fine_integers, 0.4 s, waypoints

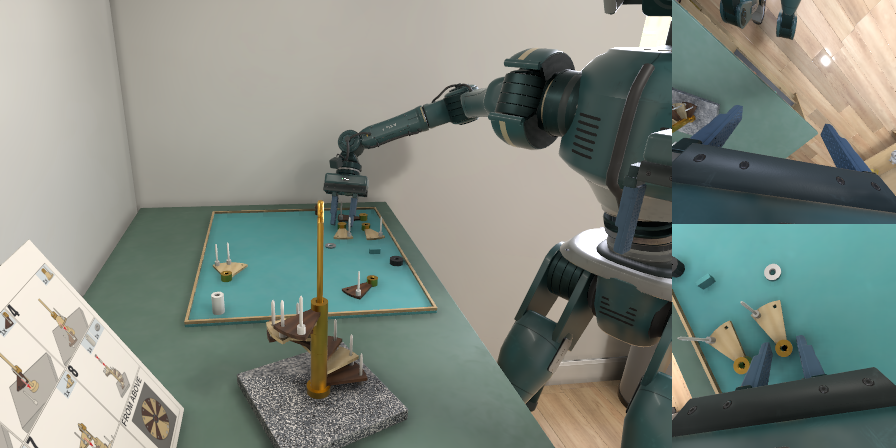R 155 -630 27, 39 32 -87, 64 -77 0, 35. L 379 174 292, 0 0 -100, 0 100 0, 110. Base. Camera 936 307 504, -59 -72 -37, -78 62 2
15509,-63018,2663,-27066,-9783,-7266,3507,37861,17362,29173,-17,31405,1,11000,0,0,0

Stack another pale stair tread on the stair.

15525,-63039,2781,-27073,-9784,-7274,198,37867,17362,29183,-19,31404,1,11000,15,-1,1
